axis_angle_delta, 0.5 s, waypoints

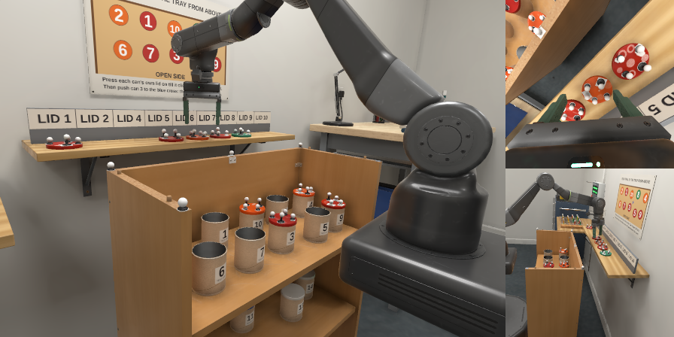R 742 -5 322, 8 -7 -99, 68 73 0, 88. Base. Camera -37 589 390, 66 -72 -22, -73 -68 4

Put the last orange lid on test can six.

position: 2.4 0.1 -0.4; rotation: -0.08 -0.99 0.12 0.4
base: 0.0 0.0 -0.1
